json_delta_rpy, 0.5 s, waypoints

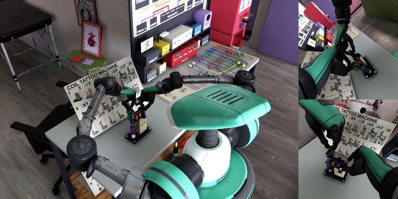R 464 -151 1060, 3 44 -90, 100 1 4, 3, tips 16 35 124, 16 60 126, 7 44 63, -10 43 56, -22 42 51. L 484 -73 1100, -1 -4 -100, 6 100 -5, 0, tips 18 -37 124, 16 -58 125, 7 -45 63, -10 -43 56, -22 -41 51. Base. Camera -223 566 1950, 51 -56 -65, -74 -67 0

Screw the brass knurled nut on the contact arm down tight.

{"right": {"position": {"x": -0.2, "y": 0.7, "z": 0.5}, "rotation": {"roll": -0.1, "pitch": 0.1, "yaw": 0.0}, "grip": 0.01, "thumb": {"thumb_x": 0.8, "thumb_y": 18.0, "thumb_z": -6.1}, "index": {"index_x": 2.7, "index_y": -18.1, "index_z": -6.2}, "middle": {"middle_x": -0.1, "middle_y": -0.5, "middle_z": 0.0}, "ring": {"ring_x": -0.3, "ring_y": -0.6, "ring_z": 0.0}, "little": {"little_x": 0.4, "little_y": 0.0, "little_z": 0.2}}, "left": {"position": {"x": 1.1, "y": 0.5, "z": 0.2}, "rotation": {"roll": 0.0, "pitch": 0.0, "yaw": -6.0}, "thumb": {"thumb_x": 1.6, "thumb_y": -39.7, "thumb_z": -23.0}, "index": {"index_x": 10.0, "index_y": 43.0, "index_z": -29.0}, "middle": {"middle_x": -0.1, "middle_y": 0.4, "middle_z": 0.5}, "ring": {"ring_x": 0.2, "ring_y": 0.3, "ring_z": 0.1}, "little": {"little_x": 0.7, "little_y": -0.1, "little_z": 0.9}}, "base": {"forward": 0.0, "left": 0.5, "turn_left": 0.0}}
